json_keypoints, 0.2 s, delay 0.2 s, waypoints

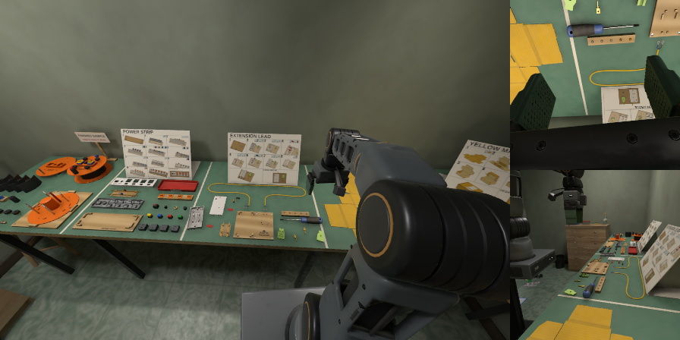R 417 -102 308, 0 0 -100, 0 100 0, 94. Base. Camera 24 162 745, 75 -4 -65, -6 -100 0
{"arm": {"points": [417.3, -101.7, 427.6, 417.3, -158.7, 307.7, 417.3, -44.7, 307.6]}, "base": [0.0, 0.0, 0.000]}

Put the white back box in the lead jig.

{"arm": {"points": [431.3, -32.4, 397.6, 431.3, -84.4, 277.6, 431.3, 19.6, 277.6]}, "base": [0.3, 0.0, 0.000]}
